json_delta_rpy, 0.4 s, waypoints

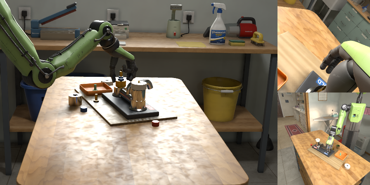R 620 -198 89, 0 0 -100, 99 -14 0, 51, tips 19 15 125, 24 81 125, 6 81 126, -10 40 66. Base. Camera -505 -1511 547, 65 70 -28, 74 -67 4

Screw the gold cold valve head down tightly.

{"arm": {"position": {"x": -21.9, "y": -19.8, "z": -4.0}, "rotation": {"roll": 0.0, "pitch": -0.1, "yaw": -3.6}, "grip": 0.56, "thumb": {"thumb_x": -3.8, "thumb_y": -2.3, "thumb_z": 0.0}, "middle": {"middle_x": 0.0, "middle_y": 0.1, "middle_z": 0.0}, "ring": {"ring_x": 0.0, "ring_y": -0.2, "ring_z": -0.3}}, "base": {"forward": -0.1, "left": 0.0, "turn_left": 0.0}}
